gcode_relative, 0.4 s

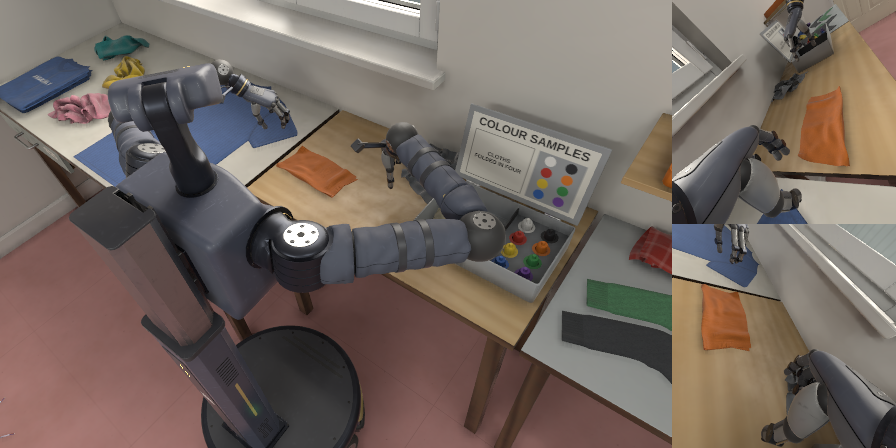R 526 -102 127, -3 3 -100, 76 65 0, 53, tips 15 0 125, 16 92 126, 6 44 74, -10 40 66, -22 39 59. L 541 346 112, 6 -12 -99, -47 87 -14, 50, tips 15 -15 124, 24 -79 126, 7 -79 125, -10 -40 66, -21 -39 60. Base. Camera -259 -649 1006, 47 47 -75, 61 -79 -11

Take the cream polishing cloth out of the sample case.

T1 G91 G1 X1.8 Y-46.2 Z0.2 A1.1 B0.8 C-10.9 S43.5
T1 M100 (thumb) 0.1 4.3 0.2
T1 M100 (index) 0.1 -5.0 0.2
T2 G91 G1 X0.0 Y0.0 Z0.0 A0.0 B0.0 C0.0 S50.0
